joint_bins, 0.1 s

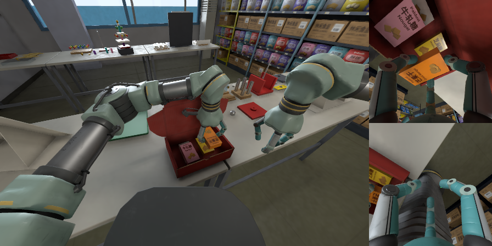R joints 116 61 -101 124 -111 114 -3, 382 -292 155, -1 0 -100, -89 -46 1, 44, tips 0 -30 146, 26 15 147, -25 15 147. L joints 91 1 -80 90 -133 117 71, 465 -103 115, 8 -9 -99, 93 36 4, 60, tips 0 38 146, 33 -19 146, -33 -19 146. Torso joints 243. Base. Head 0 42. Camera 109 -2 505, 73 0 -68, 0 -100 0

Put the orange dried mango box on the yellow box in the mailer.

128 128 128 128 128 128 128 79 128 128 128 128 128 128 128 128 128 124 128 126 129 125 125 130 82 128 128 128 128 128 128 128 128 128 128 128 128 128 128 128
